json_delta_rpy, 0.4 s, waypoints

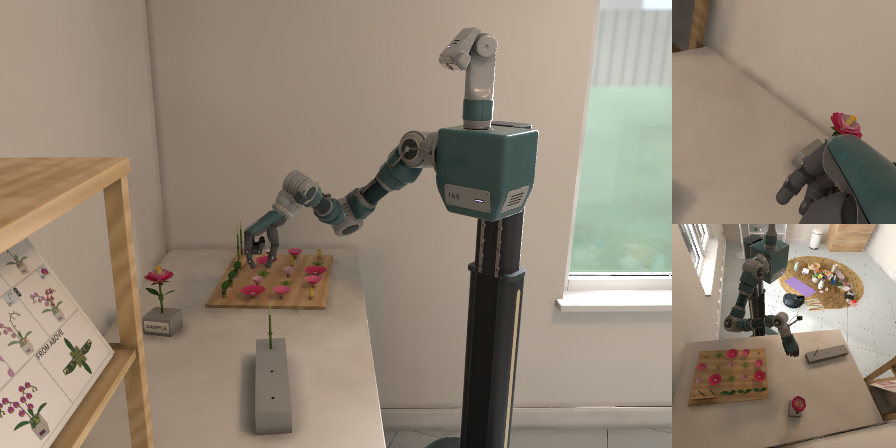R 505 -324 199, 16 14 -98, 86 -50 7, 12, tips 15 28 124, 15 66 126, 7 43 74, -10 40 66, -22 39 59. Base. Camera 1376 856 727, -67 -69 -28, -72 69 0

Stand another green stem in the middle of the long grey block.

{"arm": {"position": {"x": -72.5, "y": -129.0, "z": 3.2}, "rotation": {"roll": 0.5, "pitch": 1.0, "yaw": -5.1}, "grip": 0.12, "thumb": {"thumb_x": 0.1, "thumb_y": -0.1, "thumb_z": 0.0}, "index": {"index_x": -0.1, "index_y": -1.0, "index_z": -0.1}, "middle": {"middle_x": 0.0, "middle_y": 0.1, "middle_z": 0.2}, "ring": {"ring_x": 0.0, "ring_y": 0.0, "ring_z": -0.4}, "little": {"little_x": 0.5, "little_y": 0.1, "little_z": -0.5}}, "base": {"forward": 0.0, "left": 0.1, "turn_left": 0.0}}
